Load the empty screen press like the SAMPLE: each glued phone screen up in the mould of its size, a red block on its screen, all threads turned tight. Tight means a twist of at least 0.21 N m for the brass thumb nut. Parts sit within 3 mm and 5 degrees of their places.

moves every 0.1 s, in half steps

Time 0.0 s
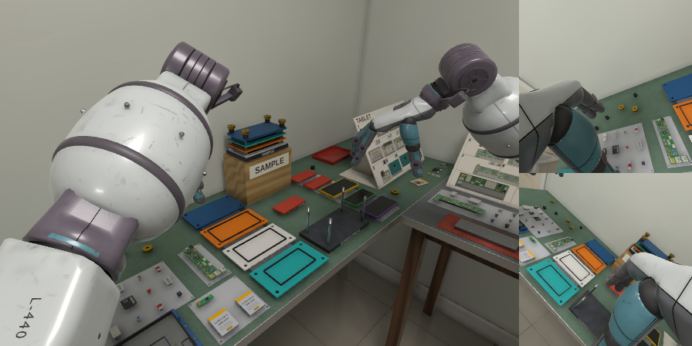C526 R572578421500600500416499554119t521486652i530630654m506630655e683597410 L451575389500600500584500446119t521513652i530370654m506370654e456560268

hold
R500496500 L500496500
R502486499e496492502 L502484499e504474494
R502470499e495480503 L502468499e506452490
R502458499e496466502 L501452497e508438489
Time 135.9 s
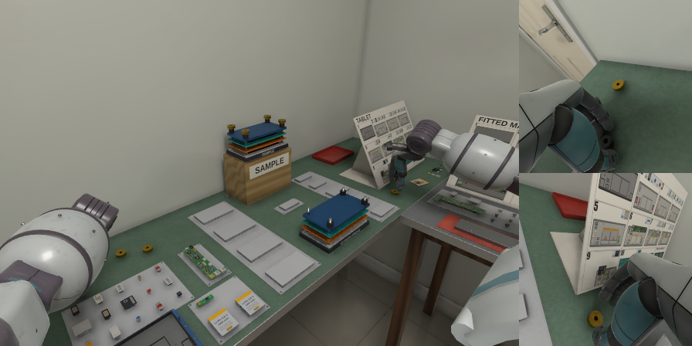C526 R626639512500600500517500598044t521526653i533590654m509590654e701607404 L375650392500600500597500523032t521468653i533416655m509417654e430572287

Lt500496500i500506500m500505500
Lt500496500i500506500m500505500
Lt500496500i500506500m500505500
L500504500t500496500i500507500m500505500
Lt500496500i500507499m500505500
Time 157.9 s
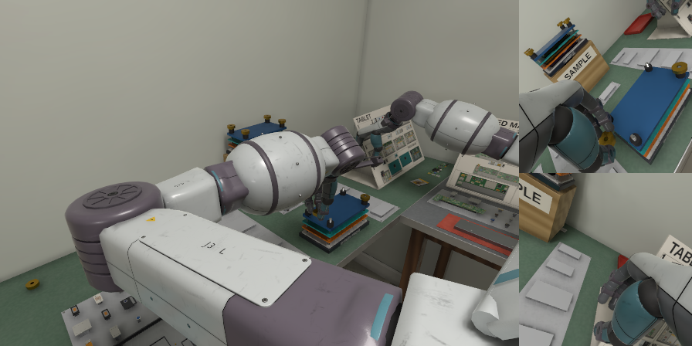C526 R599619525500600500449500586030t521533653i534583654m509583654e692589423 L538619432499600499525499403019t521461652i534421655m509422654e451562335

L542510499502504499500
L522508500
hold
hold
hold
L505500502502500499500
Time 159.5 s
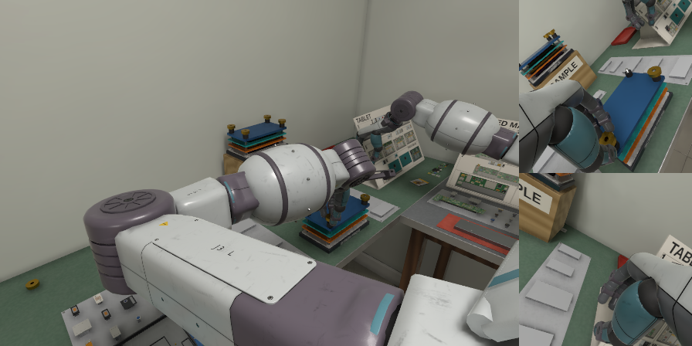C526 R599619525500600500449500586030t521533653i534583654m509583654e692589423 L545624433500600505513504401019t522462653i534422654m509423654e453566337

L498502501501538497500
L498502501499540498500
L498502501500536500500
L498502501502522499500
hold
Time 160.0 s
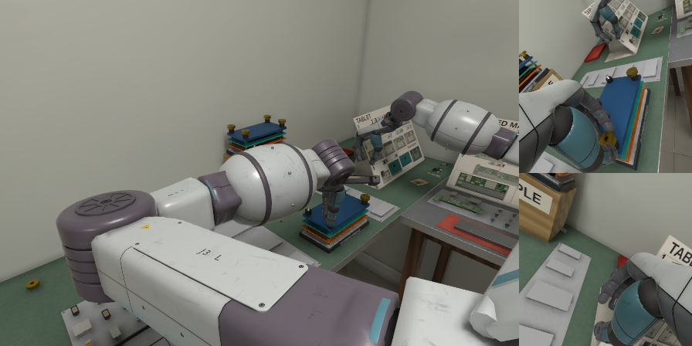C526 R599619524500600500449500586030t521533653i534583654m509583654e692589423 L545625433501600505484505401019t523461653i534421655m509423654e449563332

L500502500499502498500
hold
hold
L501502502498500501500t500489497i498508498m500504499
L501504502495500503500t500496499i499503499m500501499
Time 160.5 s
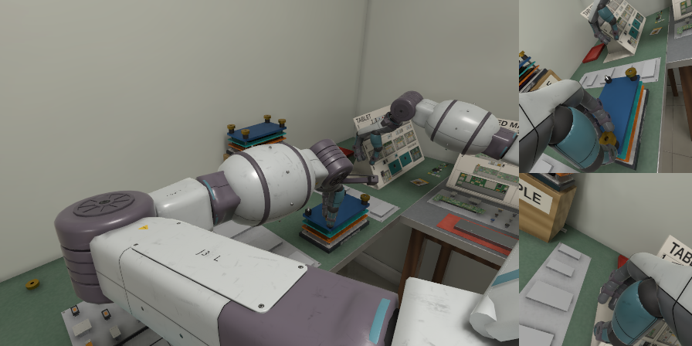C526 R599619524500600500449500586030t521533653i534583654m509583654e692589423 L545625433502600504483504402019t523461653i534421655m509423654e449563332

L504504503493500504500t500501500i500499500m500499500
L504504504495500503500
L503504510i500499500m500499500
L501504515498500501500t501500500i500499500m500499500
L488502524t500501499i500497500m500497500
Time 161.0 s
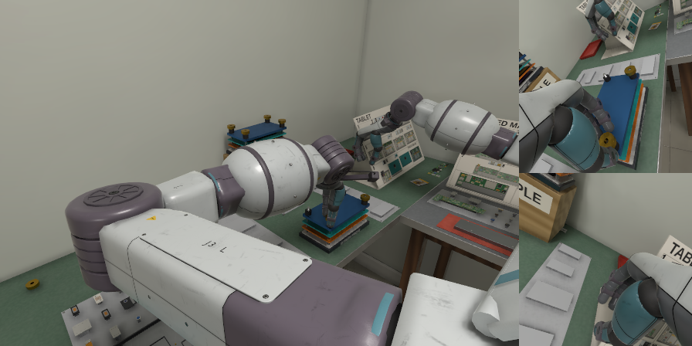C526 R599619524500600500449500586030t521533653i534583654m509583654e692589423 L545625435500600500483500402026t523468654i534420655m509422654e451562335

L477502534t500499499i500497500m500496500
L482502545
L501502551t500492498
L526500543t502490498
L542500526t505490498
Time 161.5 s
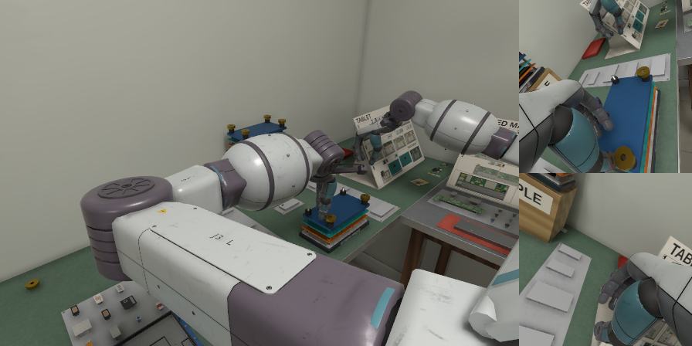C526 R599619524500600500449500586030t521533653i534583654m509583654e692589423 L542625444500600499483499402033t519471653i534417655m509418654e454561340

L547500499t506493499
L541500475t506498500
L519500457t502501501
L496500453t500505502
L474502462t497506502
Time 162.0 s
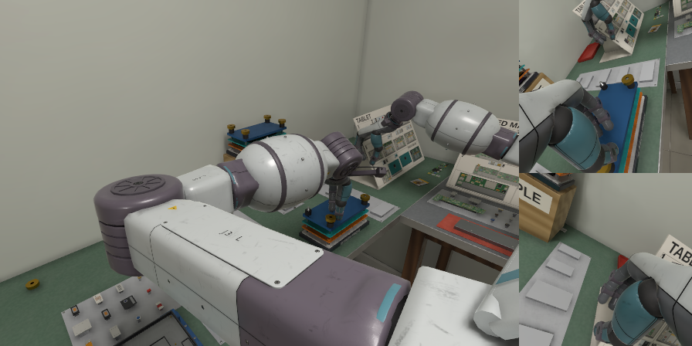C526 R599619525500600500449500586030t521533653i534583654m509583654e692589423 L551625439500600500483500401022t527460652i534417655m509418654e455562340

L460502478t494509502
L454502503t492508501
L457502526t490504500
L475502544t492498499
L501500551t495494499
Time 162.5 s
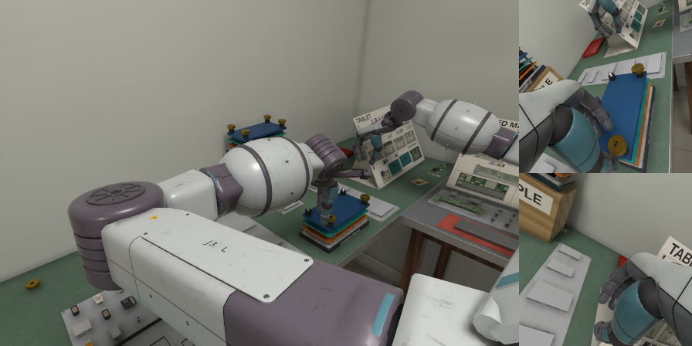C526 R599618524500600500449500586030t521533653i534583654m509583654e692589423 L542626438500600500483500401037t520474654i534417655m509418654e452562336

L526500543t499494499
L539500525t503494499
L541500497t504496499
L538500474t507498500
L521502458t507502501
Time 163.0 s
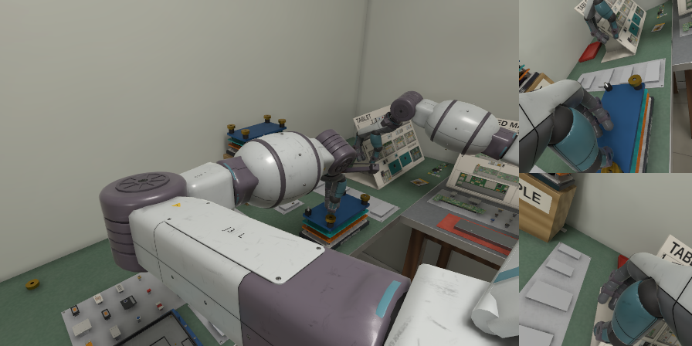C526 R599619525500600500449500586030t521533653i534583654m509583654e692589423 L549626445500600499482499402024t517462651i534417655m509418654e457562343

L500502451t506507502
L474504457500500500500t503510502
L458504474t498512503
L453502499t495510502
L459502525t492505501
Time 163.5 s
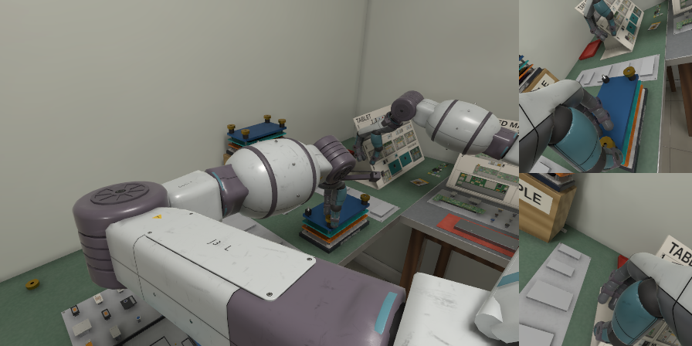C526 R599619524500600500449500586030t521533653i534583654m509583654e692589423 L545626436500600500482500402035t528473654i534417655m509418654e452562336

L477502543t492499500
L501502551t494494499
L523500542t498491499
L539500525t502490499
L545498500t506491499
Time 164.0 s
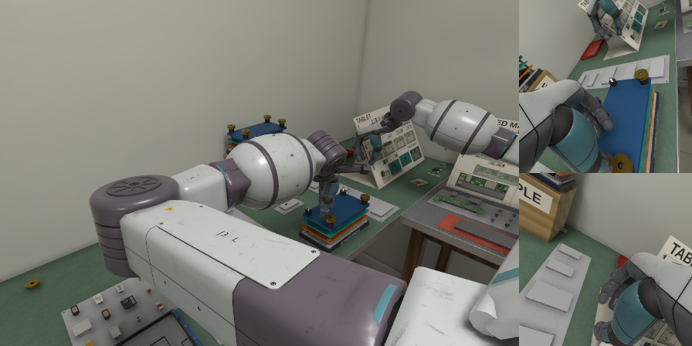C526 R599619525500600500449500586030t521533653i534583654m509583654e692589423 L545626446500600499482499402031t514469653i534417655m509418654e456562341

L541500475t508495499
L523502457t509501500
L499502449t507505501
L474502457t503509502
L458504474t499510502
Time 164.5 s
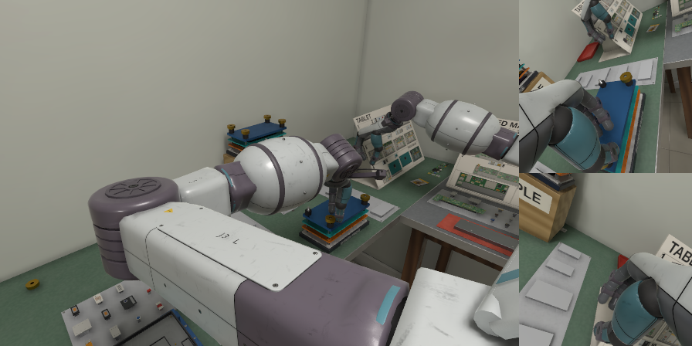C526 R600619524500600500449500586030t521533653i534583654m509583654e692589423 L550626437500600500482500402023t529461652i534417655m509418654e454562339

L453504501t495510502
L459502525t492505501
L478500545t491499500
L499500552t493494499
L523500542t497490499
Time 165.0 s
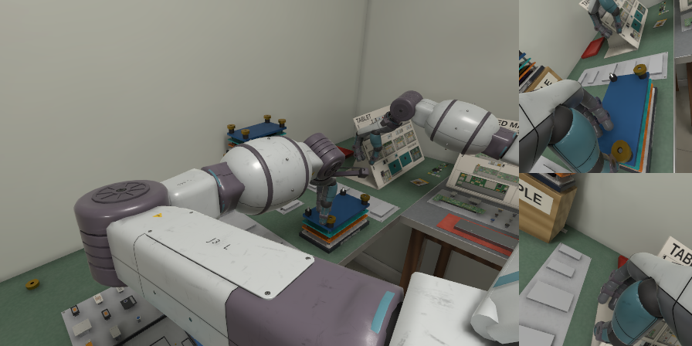C526 R599619524500600500449500586030t521533653i534583654m509583654e692589423 L542626442500600499482499402039t518476654i534417655m509418654e453562338

L539500525t502490499
L545500500t506491499
L541500475t508495500
L523502457t508500501
L499502449t506505502
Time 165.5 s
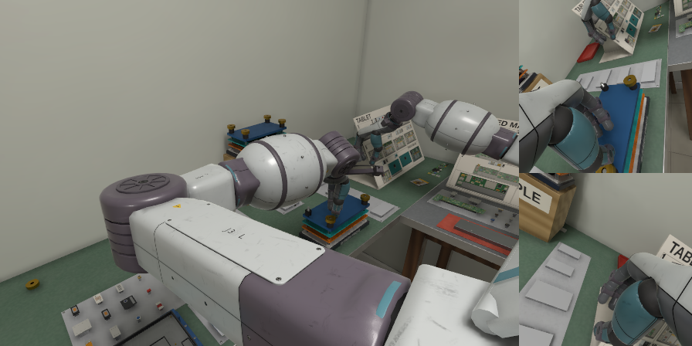C526 R599619525500600500449500586030t521533653i534583654m509583654e692589423 L551626443500600499482499402021t520459652i534417655m509418654e457562342

L473504451t503509502
L459504458t499512502
L466504477t495512502
L483500493t493507501
Lt496500500m500499500
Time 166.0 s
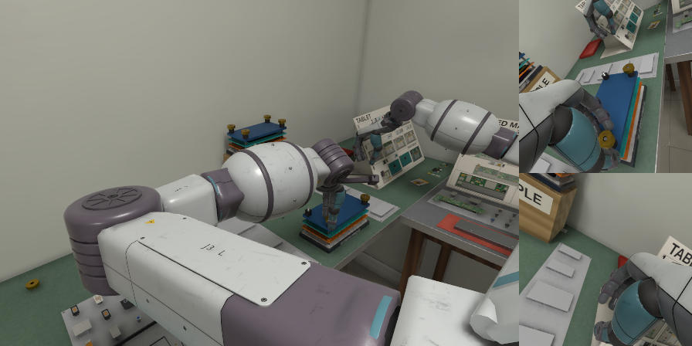C526 R599619524500600500449500586030t521533653i534583654m509583654e692589423 L545626433500600500482500402032t524470654i534417655m509418654e450563334

hold
Lt499497499
hold
Li499500500
hold
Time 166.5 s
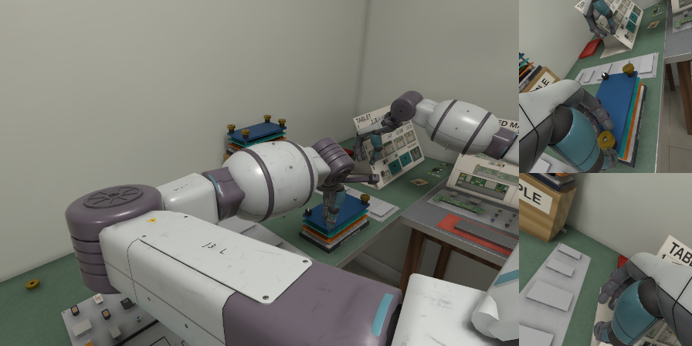C526 R599619524500600500449500586030t521533653i534583654m509583654e692589423 L545626433500600500482500402030t522467653i534417655m509417654e450562334

L500500500
hold
hold
hold
L500490500
L500478500
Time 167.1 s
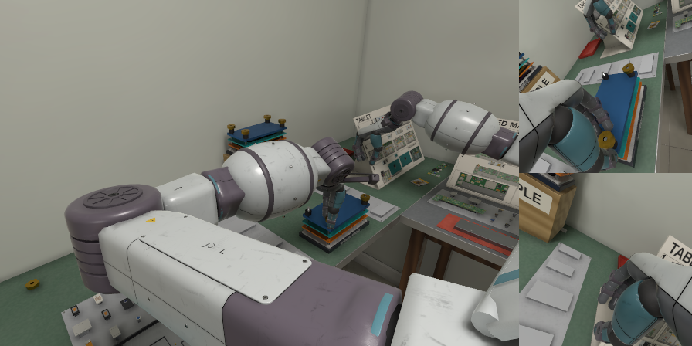C526 R599619524500600500449500586030t521533653i534583654m509583654e692589423 L545626433500600499482499402030t522467653i533417655m509417654e450562334

L498464501500498500500
L493460499500496500500
L472466498500494500500
L449476497500490500500
L424488496500486500500
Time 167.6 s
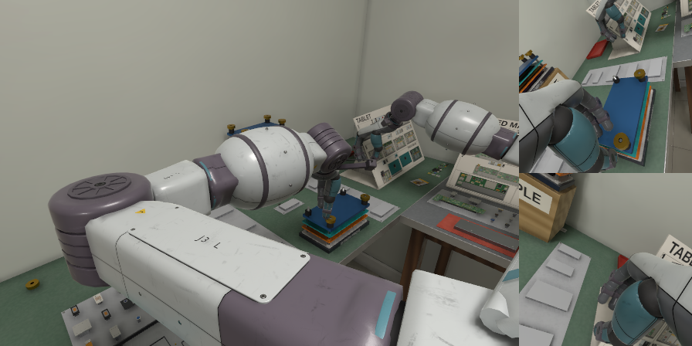C526 R599619525500600500449500586030t521533653i534583654m509583654e692589423 L540617433500600500487500401030t522467653i533417655m509417654e448557331

L405494494500484500500
L394500495500484500500e464490442
L390504495500484500500
L391508497500484500500
L391510497498484501500
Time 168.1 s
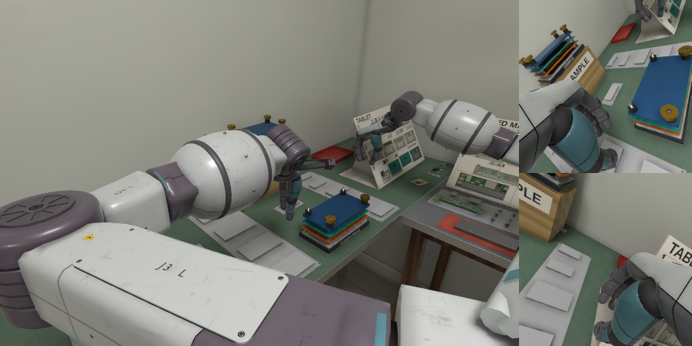C526 R599619524500600500449500586030t521533653i534583654m509583654e692589423 L513617432500600500502500400030t522467653i533417655m509417654e438556316

L391512497498484501500
L392514499500482500500
L392518499501482502500
L392518499501482502500
L392520499500482500500
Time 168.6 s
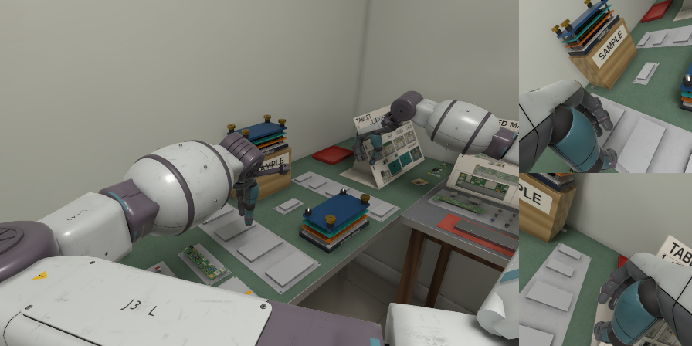C526 R599619524500600500449500586030t521533653i534583654m509583654e692589423 L484621431500600500517500402030t522467653i533417655m509417654e433557304

L391520501500480500500e488502468
L393522500501480502500e491500473
L393522500501482502500
L394520502501482502500
L393522500500480500500
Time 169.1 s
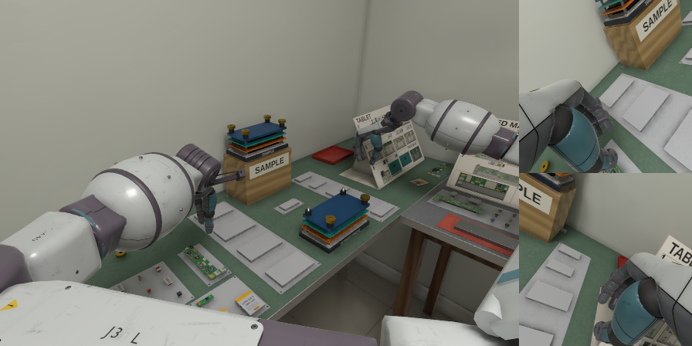C526 R599619524500600500449500586030t521533653i534583654m509583654e692589423 L455627431500600499534499406030t522467653i533417655m509417654e431559296

L393522500500480500500
L393522500501480502500
L394520502501482502500
L393520500501482502500
L393520500501482502500
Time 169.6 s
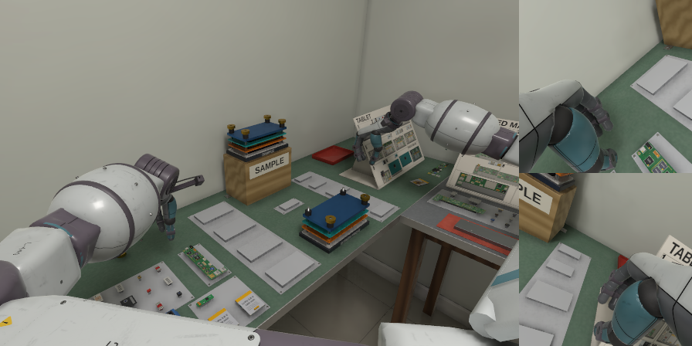C526 R599619524500600500449500586030t521533653i534583654m509583654e692589423 L426633432501600499550499413030t522467653i533417655m509417654e431561294

L393520500501482502500
L393520500501482502500
L395524501501482502500
L408526499501484502500
L424524500501486502500
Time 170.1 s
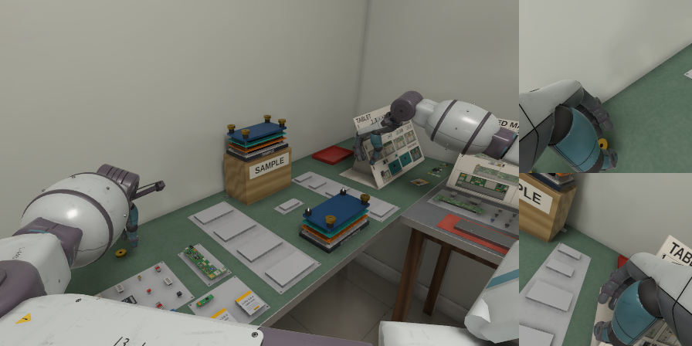C526 R599619525500600500449500586030t521533653i534583654m509583654e692589423 L399639431501600499563499422030t522467653i533417655m509417654e432565298

L449518501501490502500
L471514501501494502500
L489508501
L498502501501498502500
hold
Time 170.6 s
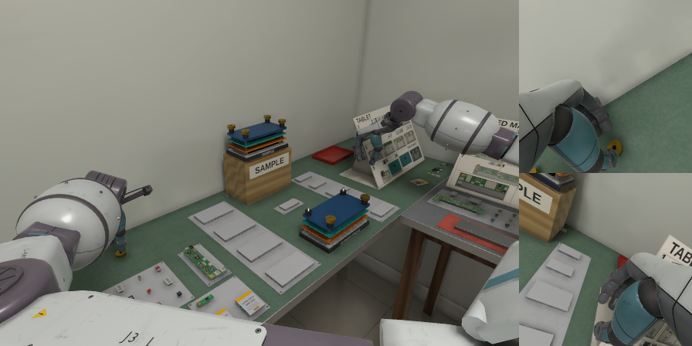C526 R599619525500600500449500586030t521533653i534583654m509583654e692589423 L391642431501600500567499426030t522467653i533417655m509417654e433566301

L500500500
Lt500502500i500498500m500497500
L500504500t500506500i500494500m500494500
L500508500t500506500i500493500m500494500
L502510499
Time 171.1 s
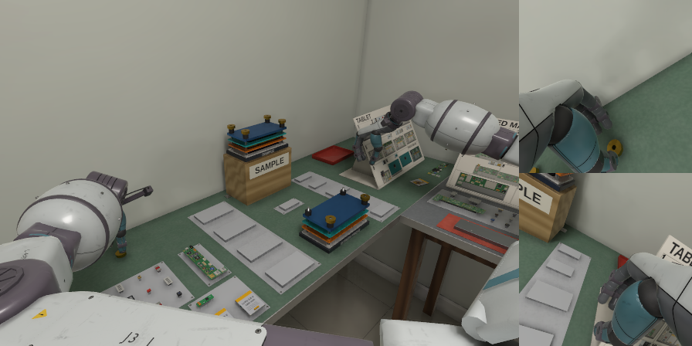C526 R599619525500600500449500586030t521533653i534583654m509583654e692589423 L391642431500600500567500426040t521472653i533412655m509411654e433567301

L502510499t500502500
L499510498
L499510498
L499510498
L502510499501500502500
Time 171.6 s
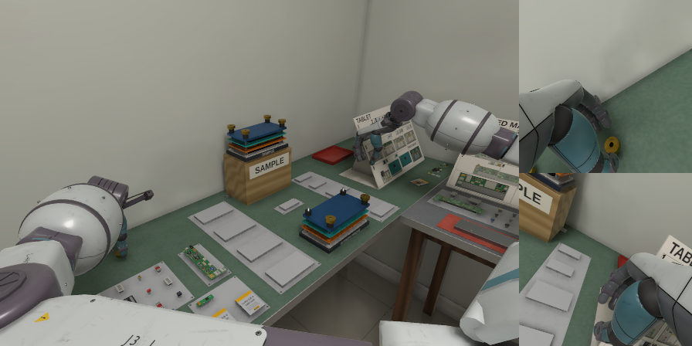C526 R599619525500600500449500586030t521533653i534583654m509583654e692589423 L391645431500600500567500426044t521474653i533409655m509410654e433568301

L502514499
L502518499
L500522500
L500520500
L500512500
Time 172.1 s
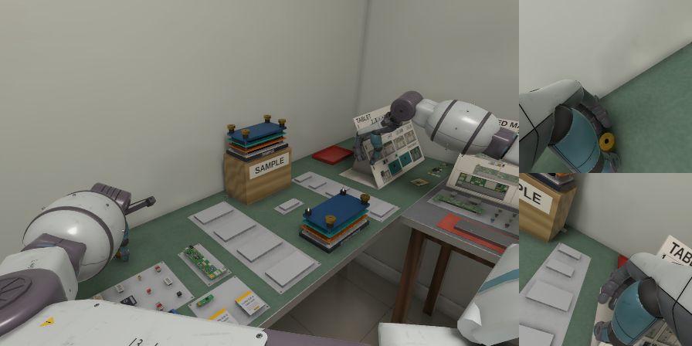C526 R599619524500600500449500586030t521533653i534583654m509583654e692589423 L391649431500600500567500426044t521474653i533409655m509410654e434570301

hold
hold
Lt500498500i500502500m500501500
L500502500500498500500t500495500i500505500m500504500
Lt500491500i500508500m500508500
Lt500489500i500510500m500510500
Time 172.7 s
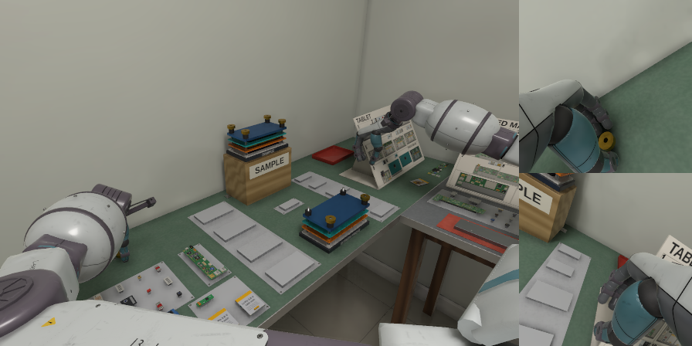C526 R599619524500600500449500586030t521533653i534583654m509583654e692589423 L392650431500600500568500427039t521472653i533413655m509413654e434570301

L498502501t500489500i500511500m500511500
Lt500499500i500501500m500501500
Lt501493498i500503499m500501499
Lt501486496i499506498m499504498
Lt502483495i499508497m499507497
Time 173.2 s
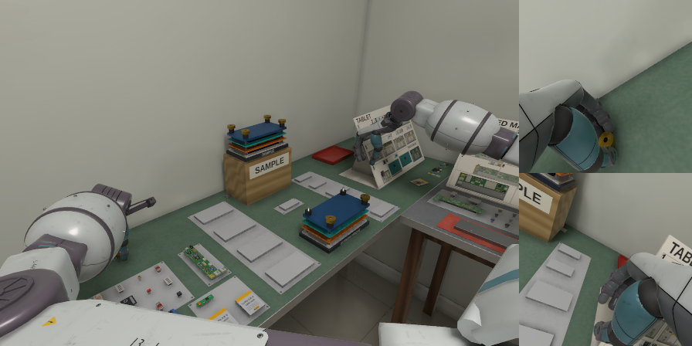C526 R599619524500600500449500586030t521533653i534583654m509583654e692589423 L391650431500600500568500427023t521464653i534421655m509421654e434570301

hold
Lt501485496i499510497m500507498
L500498500
L500488500m500506498
L500476500i498509498
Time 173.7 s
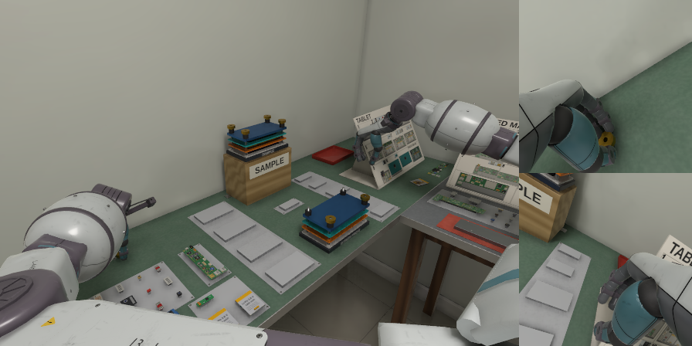C526 R599619525500600500449500586030t521533653i534583654m509583654e692589423 L391649431500600500568500427020t521462653i534422654m509423654e434570301

L508468503500502500500
L521466505500504500500
L547468512500506500500e496476500
L568470519500506500500e497478504
L591474526498508501500
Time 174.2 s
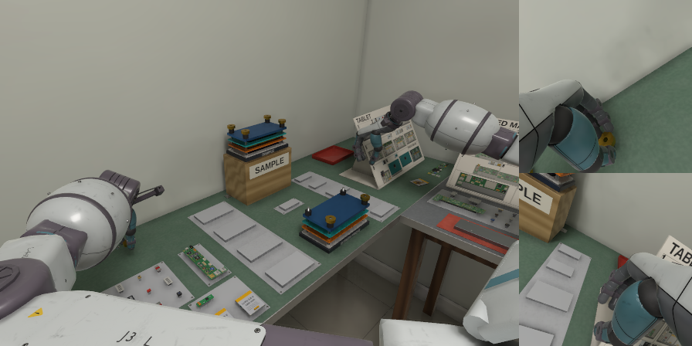C526 R599619524500600500449500586030t521533653i534583654m509583654e692589423 L400641433499600500565501424020t521462653i533421655m509423654e433565300

L601476527497508499500
L607476531499508498500
L607480531500506500500
L609484530500506500500
L607482529499508498500
